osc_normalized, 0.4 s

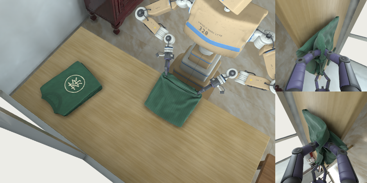R 433 -124 839, 76 44 -48, -53 0 -85, 1, tips 0 -11 144, 0 7 144. L 432 127 839, 76 -43 -48, 54 2 84, 1, tips 0 11 145, 0 -6 144. Base. Camera 1112 95 2117, -33 -22 -92, -57 82 1

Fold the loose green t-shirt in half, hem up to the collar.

[0.101, 0.027, 0.198, 0.064, -0.005, 0.092, 1.00, 0.000, 0.000, 0.000, 0.000, 0.000, 0.000, 0.108, -0.020, 0.200, -0.055, -0.003, -0.096, 1.00, 0.000, 0.000, 0.000, 0.000, 0.000, 0.000, 0.000, 0.000, 0.000]
